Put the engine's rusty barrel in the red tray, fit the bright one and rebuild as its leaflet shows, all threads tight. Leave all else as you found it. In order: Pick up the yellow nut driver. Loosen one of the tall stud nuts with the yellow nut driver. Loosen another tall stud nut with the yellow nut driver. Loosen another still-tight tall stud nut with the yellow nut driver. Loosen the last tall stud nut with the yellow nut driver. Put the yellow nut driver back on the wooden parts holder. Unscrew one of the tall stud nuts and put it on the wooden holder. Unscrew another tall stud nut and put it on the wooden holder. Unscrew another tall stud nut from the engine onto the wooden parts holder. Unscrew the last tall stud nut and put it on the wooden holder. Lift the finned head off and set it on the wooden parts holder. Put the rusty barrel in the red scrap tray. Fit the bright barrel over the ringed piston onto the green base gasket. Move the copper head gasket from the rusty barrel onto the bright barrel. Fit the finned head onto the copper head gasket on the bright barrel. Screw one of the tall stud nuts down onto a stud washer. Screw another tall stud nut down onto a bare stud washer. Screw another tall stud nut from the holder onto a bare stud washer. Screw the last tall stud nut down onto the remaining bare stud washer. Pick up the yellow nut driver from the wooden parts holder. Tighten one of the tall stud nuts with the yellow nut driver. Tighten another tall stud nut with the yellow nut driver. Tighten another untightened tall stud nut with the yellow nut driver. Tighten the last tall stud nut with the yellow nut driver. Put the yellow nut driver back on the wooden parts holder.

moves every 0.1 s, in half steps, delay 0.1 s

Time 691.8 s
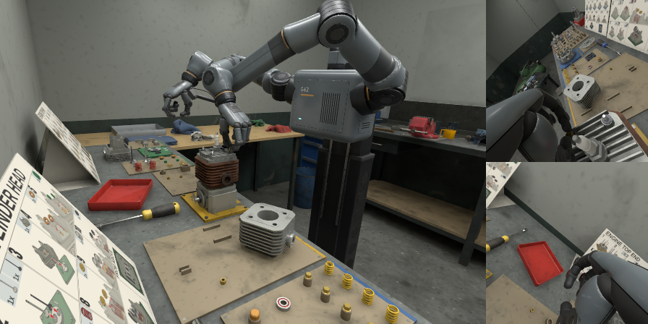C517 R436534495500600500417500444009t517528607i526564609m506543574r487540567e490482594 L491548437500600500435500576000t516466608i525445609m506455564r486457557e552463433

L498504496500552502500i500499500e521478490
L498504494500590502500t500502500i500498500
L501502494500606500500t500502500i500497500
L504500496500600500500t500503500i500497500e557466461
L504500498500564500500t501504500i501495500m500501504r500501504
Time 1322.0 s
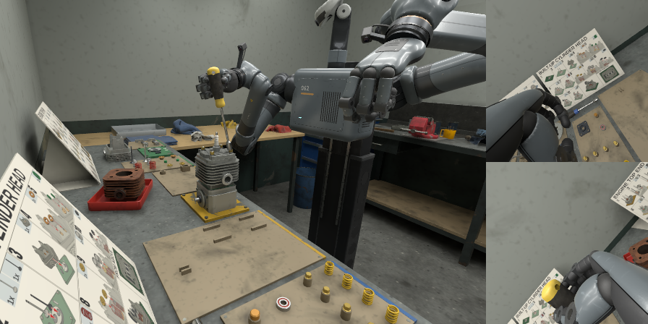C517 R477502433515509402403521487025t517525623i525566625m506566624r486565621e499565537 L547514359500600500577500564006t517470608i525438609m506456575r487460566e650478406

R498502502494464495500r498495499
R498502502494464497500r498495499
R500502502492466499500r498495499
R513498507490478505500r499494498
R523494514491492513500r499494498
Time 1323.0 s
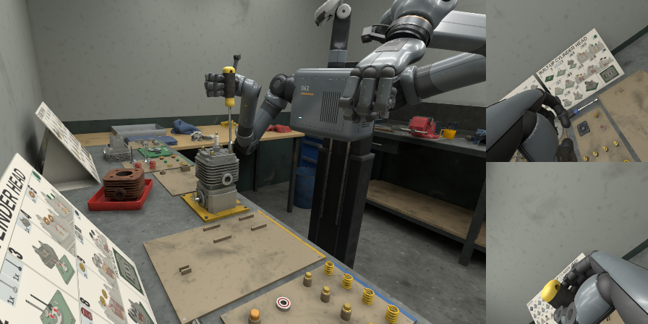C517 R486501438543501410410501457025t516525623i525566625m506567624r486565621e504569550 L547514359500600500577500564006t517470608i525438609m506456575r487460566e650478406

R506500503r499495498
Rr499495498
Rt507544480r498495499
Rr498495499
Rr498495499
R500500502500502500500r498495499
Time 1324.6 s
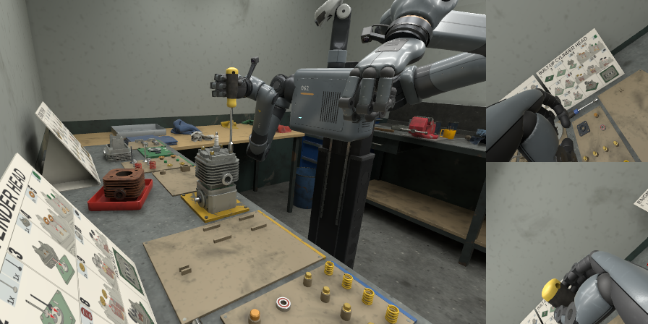C517 R487502439518501402402499482025t517526623i525567625m506567625r486566621e516574542 L547514359500600500577500564006t517470608i525438609m506456575r487460566e650478406

R500500500500508500500r499493498e502500500
R500500502500508500500r499493498e500498500
R500500502500508500500r499493498e502500498
R500500502500508500500r499493498e501502494
R500500500500508500500r499493498e501502494
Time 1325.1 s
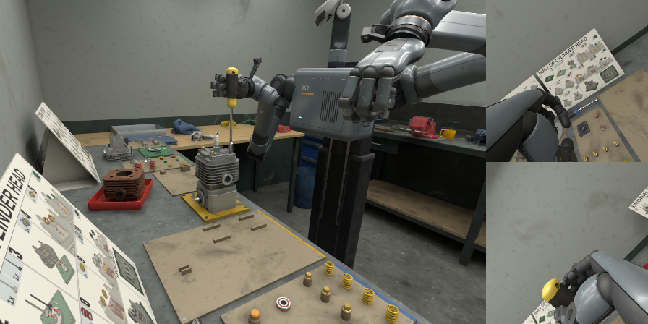C517 R487502439513501401401498487025t517526623i525567625m506567625r486566621e517574542 L547515359500600500577500564006t517470608i525438609m506456575r487460566e650478406

R500500500500508500500m500483492r499493498e503500494
R500500502500508498500r499493498e504500496
R500500502500508498500r499493498
R500500502500508500500r499493498
R500500500500508500500r499493498e501500494
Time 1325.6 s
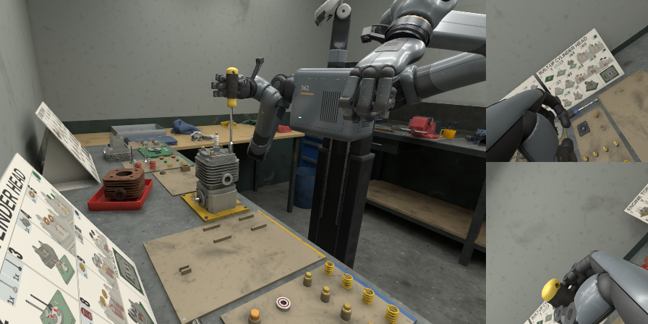C517 R487502439510501400400499490025t517526623i525567625m506567625r486566621e517574541 L547514359500600500577500564006t517470608i525438609m506456575r487460566e650478406

R500500500500508500500r499493498e498498496
R498500502500508500500r499493498e500500494
R500500502500508498500t506542481r499493498e501500492
R500500502500508498500r499493498e501500492
R500500500500508500500r499493498e501498494
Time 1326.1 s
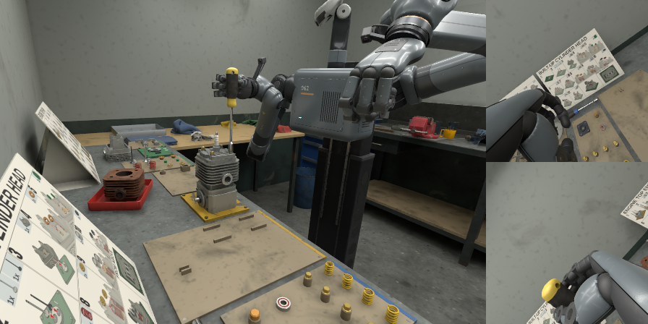C517 R487502439505501400400499495025t517526623i525567625m506567625r486566621e516574541 L547514359500600500577500564006t517470608i525438609m506456575r487460566e650478406

R500500500502508500500r499493498e500498494
R500500502502512500500r499493498e497498492
R500500502500516500500r499493498e497498490
R500500500500514500500r499493498
R500500500500510498500r499493498e497500492
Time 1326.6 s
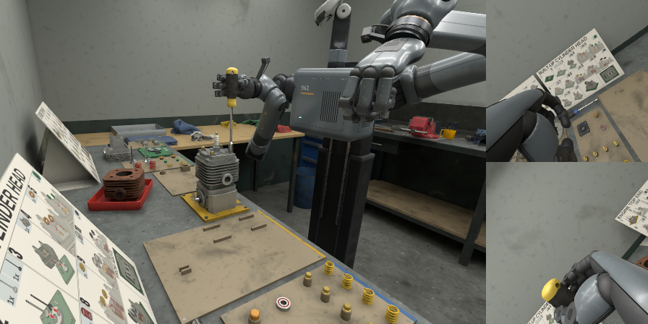C517 R488502439497502400400498503025t517526623i525567625m506567625r486566621e515573539 L547514359500600500577500564006t517470608i525438609m506456575r487460566e650478406

R500500502500508498500r499493498
R500500502500508500500r499493498
R500500502500510500500r499493498e497498492
Rr499493498e494498495
R498500500500506500500r499493498
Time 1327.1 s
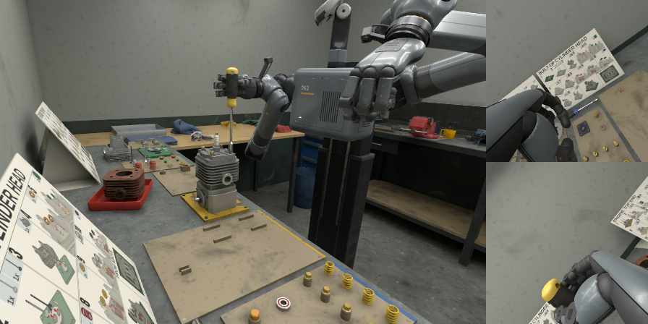C517 R488502439493501400400499507025t517526623i525567625m506567625r486566622e514573539 L547515359500600500577500564006t517470608i525438609m506456575r487460566e650478406

Rr499493498
Rr499493498
R500500502r499493498
R498500502500502500500r499493498
R496502500500488500500r499493498
R494500500500474500500r499493498
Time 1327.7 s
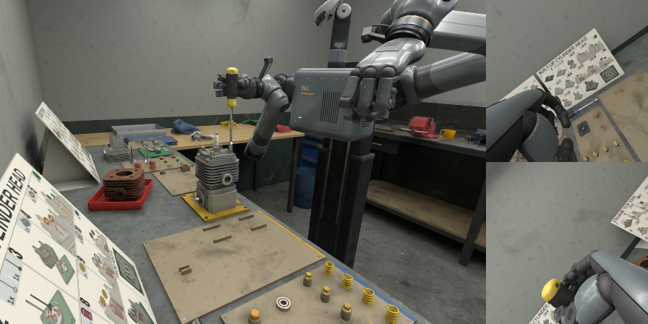C517 R488502439495501400400499505025t517526623i525567625m506567625r486566622e514573539 L547514359500600500577500564006t517470608i525438609m506456575r487460566e650478406

R494496502500480500500r499493498
R498490502r499493498
R502484500t507543481r499494498
R504478500r499494498e485492487
R502484502r499494498
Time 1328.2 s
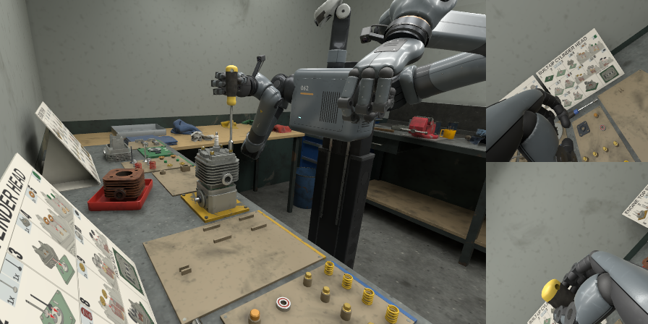C517 R487499439507501400400499493025t517525623i525566625m506566624r486564621e509571542 L546515359500600500577500564006t517470608i525438609m506456575r487460566e650478406

R498492502500498500500r499495499
R486498503504492496500r499496499
R476498506507482493500r499496499
R464498507511468489500r499495499
R452498508513458487500r499495499
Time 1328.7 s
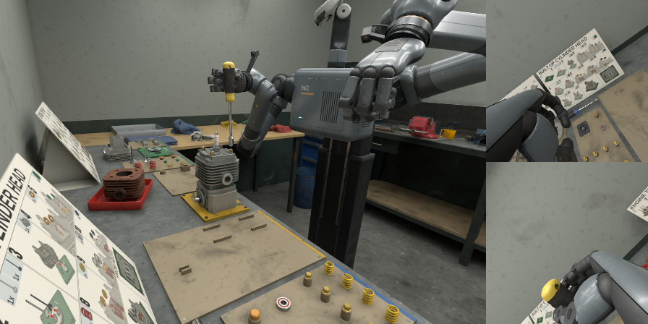C517 R483498439521505402402504480025t518525623i525566625m506566624r486564621e503568544 L547515359500600500577500564006t517470608i525438609m506456575r487460566e650478406

R446504506515454485500r499495499
R444508501515454485500r499495498e435448540
R456506500511464487500r499495498
R472504498507476491500t505544480r499495499
R488504499504488496500r499496499
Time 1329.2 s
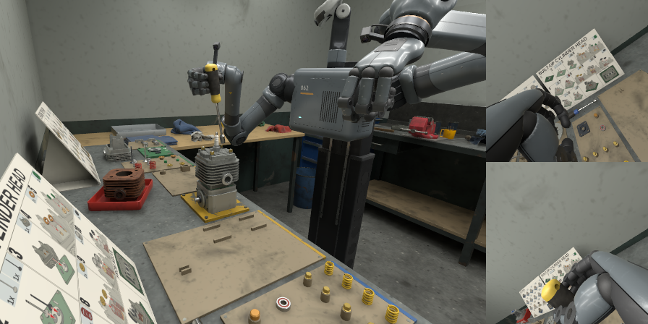C517 R472500441553510416416519449025t518524623i525566625m506566624r486564621e490558552 L546514359500600500577500564006t517470608i525438609m506456575r487460566e650478406

R496500500502496500500r499496499
Rr499495498
Rr499495498
Rr499495499
Rr499496499
Rr499495499
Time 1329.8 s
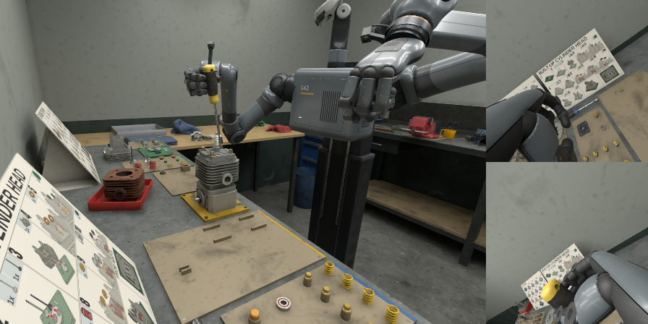C517 R471500440556510418418520447025t517524623i525566625m506566624r486564621e489557552 L546514359500600500577500564006t517470608i525438609m506456575r487460566e650478406

R500502502500502500500r499495498
R498504504498504500500r499495498
R498506504r499495499
R500506502r498496499
Rm500485494r498496499
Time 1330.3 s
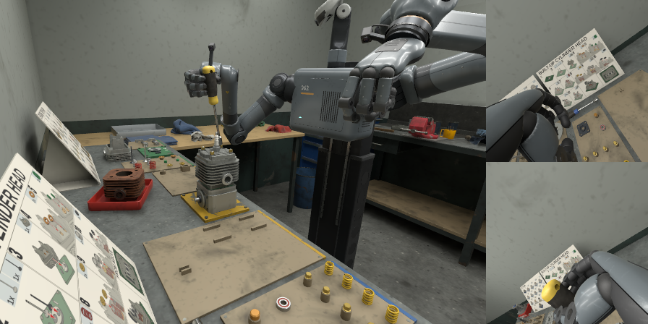C517 R471501441554510417417519448025t517524623i525566625m506566624r486565621e490558553 L546514359500600500577500564006t517470608i525438609m506456575r487460566e650478406

R500502498500492498500r499495499
R498502498498478494500r499495499
R496502500497468492500r499495499
R496502500495464492500r499495498
R498502500495464492500r499494498
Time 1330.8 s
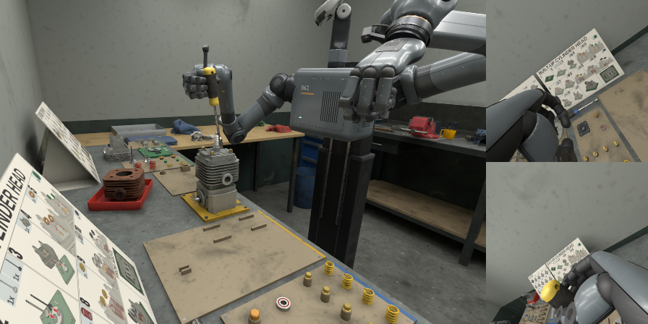C517 R471501441568506427428521434025t517525623i525566625m506566624r486565621e488556551 L547514359500600500577500564006t517470608i525438609m506456575r487460566e650478406

R500502498495464492500r499495498
R502500504494472497500r499495499
R509494517488486505500r499495499
R518494527485496509500r498495499
R521494530481500512500r499495498
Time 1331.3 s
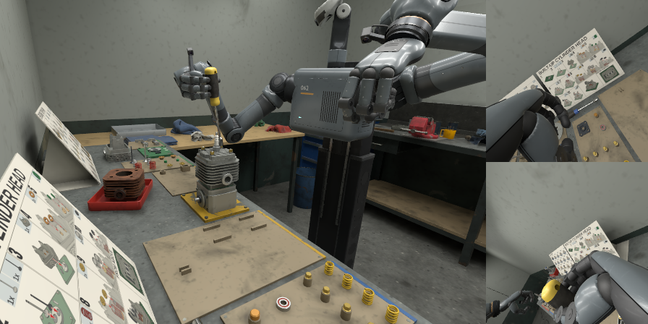C517 R473501443584500445446516418025t517525623i525566625m506566624r486565621e488556549 L546515359500600500577500564006t517470608i525438609m506456575r487460566e650478406

R519496531481500512500t507544480r499495498
R516498529483500511500r499495499
R514500521487498509500r498495499
R507500509492498505500r498495499
R502500502r499495499
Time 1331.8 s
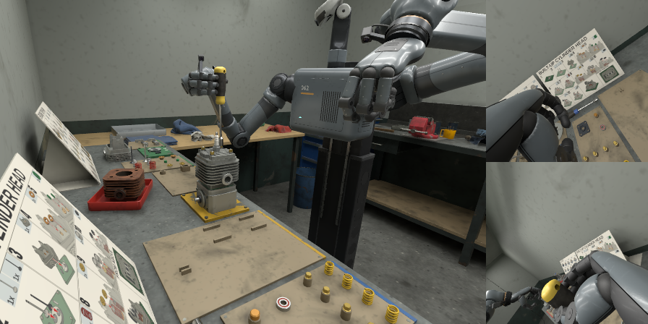C517 R477501450584500445445498416025t517525623i525566625m506566624r486565621e494561552 L546514359500600500577500564006t517470608i525438609m506456575r487460566e650478406

Rr499495499
Rr499495499
Rr499495498
Rr499495498
R500500502500506500500r499495498
R502502502500514500500r499495499
R504502504500520500500r498496499
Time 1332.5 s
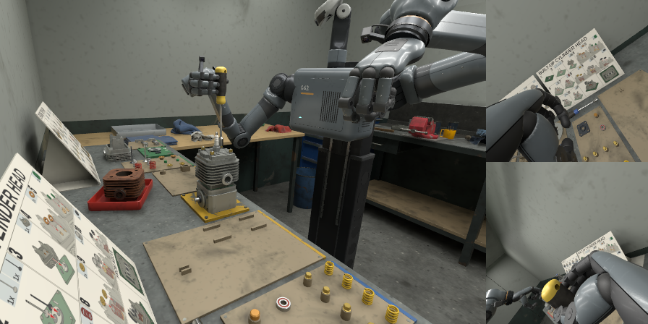C517 R477501450582500443443498418025t517524623i525566625m506566624r486564621e495562553 L546515359500600500577500564006t517470608i525438609m506456575r487460566e650478406

R504502506500522498500r498496499
R504502504500522498500r499495499
R502502502500518500500r499495499
R502502502500516500500r499495498
R500502502500516500500r499494498
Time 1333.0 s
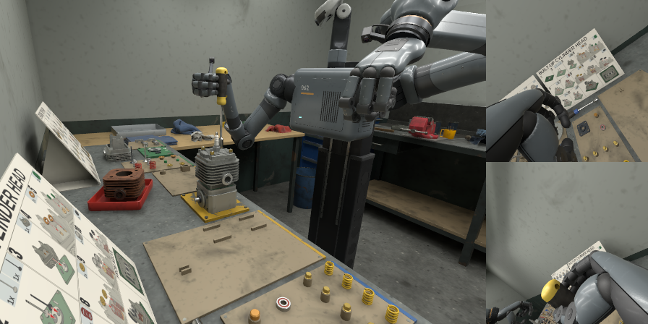C517 R478501451571500429429498429025t517525623i525567625m506567625r486565621e499565558 L547514359500600500577500564006t517470608i525438609m506456575r487460566e650478406

R500502502500516500500r499494498
R502502502500516500500r499495498
R500502502500514500500r499495498
R500502502500512500500r499495498
Rr498495499
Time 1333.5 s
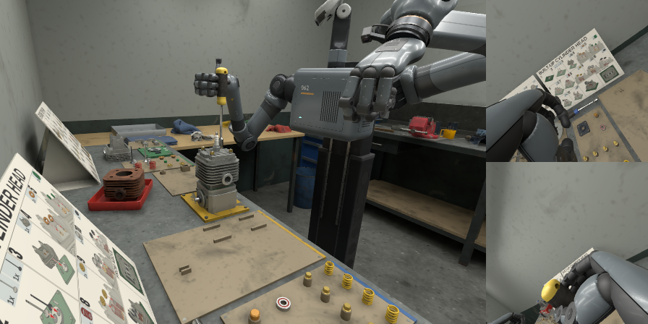C517 R478501451563500422422497437025t517525623i525567625m506567625r486565621e502566559 L547514359500600500577500564006t517470608i525438609m506456575r487460566e650478406

R500502500500508498500r498495499
R498502502t506543481r498495499
R498502502500508500500m500484493r499494498
R500502500502508500500r499494498
R500502500502508500500r499494498
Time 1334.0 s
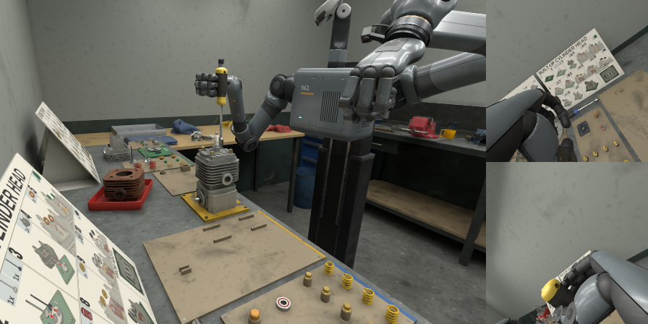C517 R478501451558500419419497442025t517525623i525567625m506567625r486566621e504567559 L547514359500600500577500564006t517470608i525438609m506456575r487460566e650478406

R500502502500508500500r499494498
R500502502500508500500r499494498
R500502500500508500500r499494498
R498502500500508500500r499494498
R498502502500508498500r499494498
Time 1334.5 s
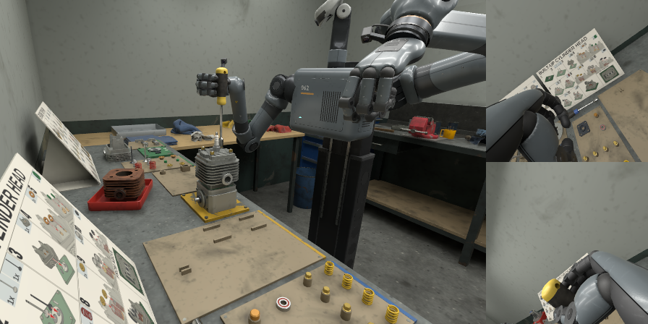C517 R478501451555500416417497445025t517525623i525567625m506567625r486565621e505568559 L547514359500600500577500564006t517470608i525438609m506456575r487460566e650478406

R500502502500508498500r499494498
R500502500500508500500r499494498
R500500500502508500500r499494498
R498500502502508500500r499494498
R500500502500508500500r499494498
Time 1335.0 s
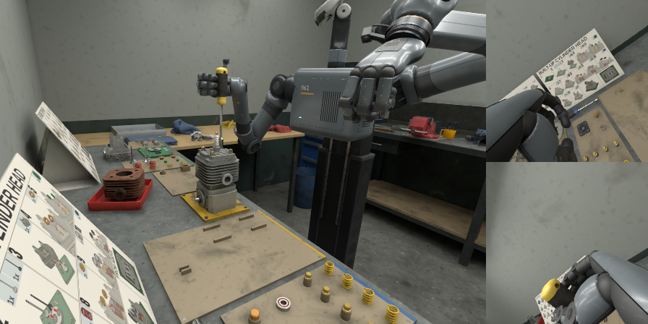C517 R479501451551500414414498449025t517525623i525567625m506567625r486566621e507569558 L547514359500600500577500564006t517470608i525438609m506456575r487460566e650478406

Rr499494498
R498500502500506500500r499494498
Rr499494498
Rr499494498
Rr499494498
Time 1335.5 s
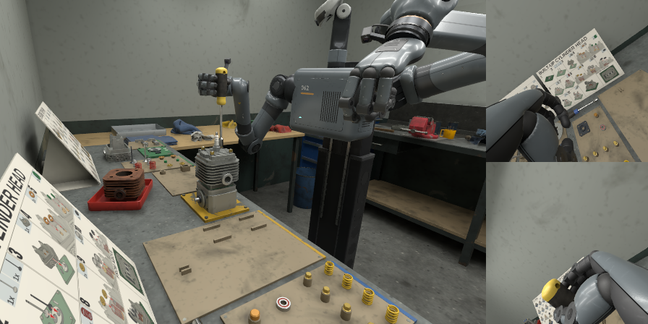C517 R478501451550500413413498450025t517525623i525567625m506567625r486566621e507570558 L547514359500600500577500564006t517470608i525438609m506456575r487460566e650478406

R498502500500496500500r499494498
R496502496500480500500r499494498
R494500497500474500500r499495499
R494494500r498495499
R498488502r498495499
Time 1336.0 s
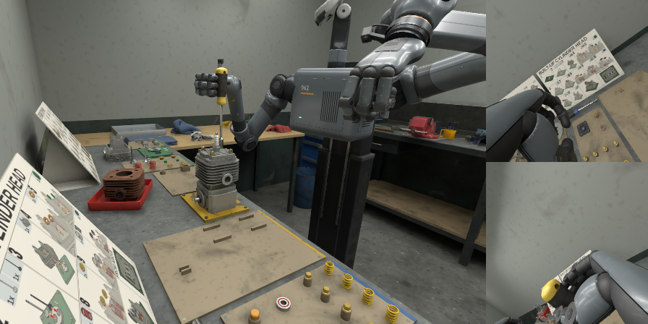C517 R478501451561500421421498439025t517525623i525566625m506566624r486565621e502566560 L546514359500600500577500564006t517470608i525438609m506456575r487460566e650478406

R504480502500500500500r499495499
R504474500r499495499
R500468500r499495499
R494468502502502498500r499495498
R484472505506506498500r499494498
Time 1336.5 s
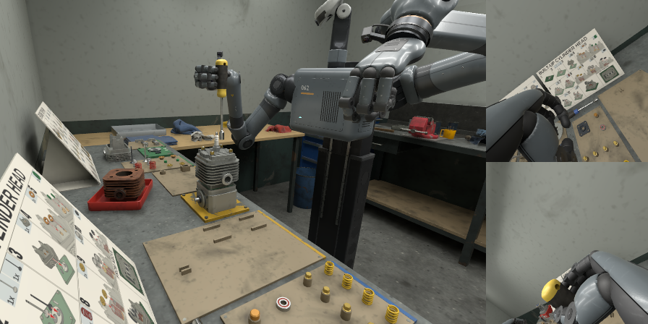C517 R478494451561500421421499439025t517525623i525566625m506566624r486565621e497563557 L546514359500600500577500564006t517470608i525438609m506456575r487460566e650478406

R473472510514512495500r499495498
R457468514519518490500r499495499
R441468519525526486500r499495499
R426478526531530483500t506544480r499495499
R414490531535534483500r499495499
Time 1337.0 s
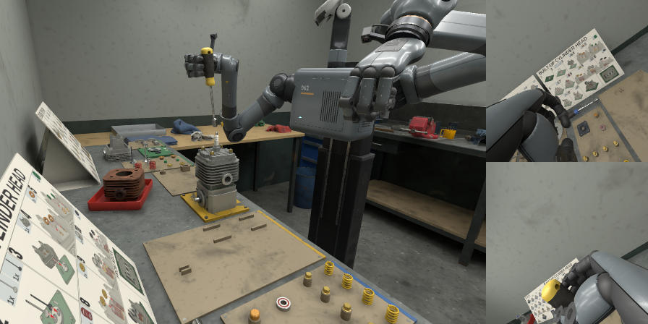C517 R464487455546511412412518457025t517525623i525566625m506566624r486565621e486552557 L547514359500600500577500564006t517470608i525438609m506456575r487460566e650478406

R409498536537534483500r499495498
R409504540537534481500r499494498
R407510544537534481500r499495498
R406514548537534483500r499495499
R404518554537534483500r499495499
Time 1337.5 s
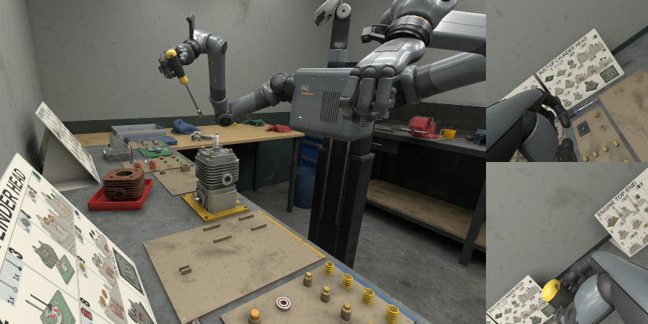C517 R440489465523533409409541492025t517525623i525566625m506566624r486565621e477538560 L547514359500600500577500564006t517470608i525438609m506456575r487460566e650478406

R408520556537534483500r499495499
R414520555535532483500r499494498
R428518550529526486500r499494498
R451514536519518490500r499494498
R472508522512512495500r499495498
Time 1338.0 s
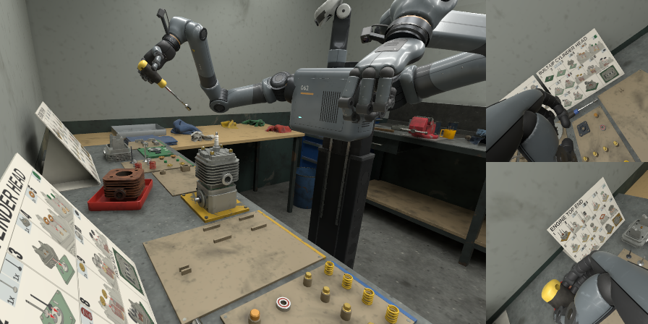C517 R417496481506558419420552531025t517525623i525566625m506566624r486565621e471522563 L546514359500600500577500564006t517470608i525438609m506456575r487460566e650478406

Rr499495498
Rr499495499
R502500500r499495499
Rr499495499
Rr499494498 B502500503
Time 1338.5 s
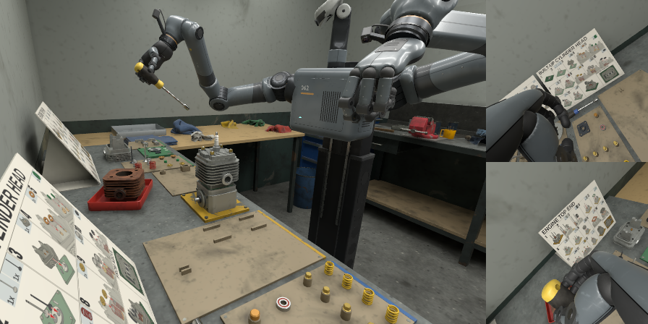C517 R415496482504560420421551534025t517525623i525566625m506566624r486565621e470521563 L547514359500600500577500564006t517470608i525438609m506456575r487460566e650478406

Rr499494498 B509500515
Rr499494498 B519501532
R497502490r499495498 L500504494 B529501550
Rr499495498 B537502561
R499502486r499495499 L501506490 B541503568
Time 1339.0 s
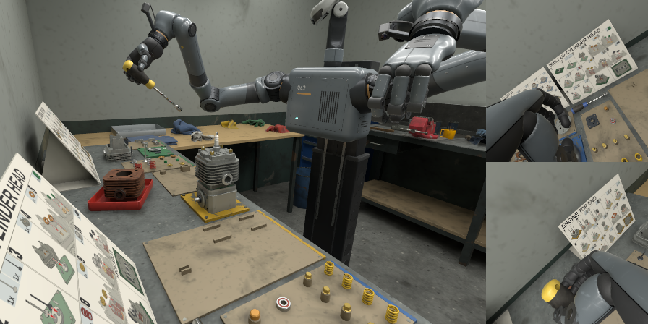C517 R412496453514559421418551524025t517525623i525566625m506566624r486565621e457521539 L558514347500600499568500573006t517470608i525438609m506456575r487460566e655478407

Rr498495499 B542503570
Rr499495499 B540503566
Rr499494498 B535502556
Rr499494498 B528502544
R501498508r499494498 L500498504 B519501528
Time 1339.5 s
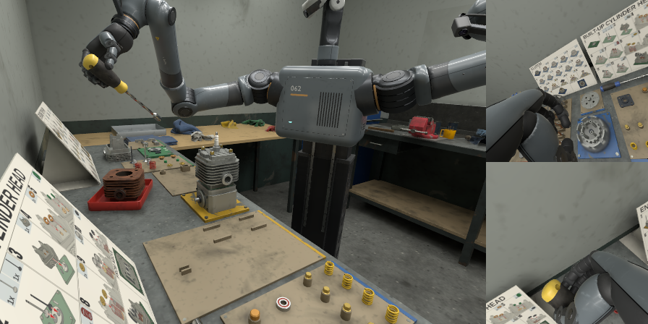C517 R418497398532560426414551504025t517525623i525566625m506566624r486565621e441521494 L584515329500600500550500587006t517470608i525438609m506456575r487460566e665478410

R499496510r499495498 L499496506 B508501511
R499496512r499495499 L497496508
Rr499495499
Rr499495499
Rr499494498
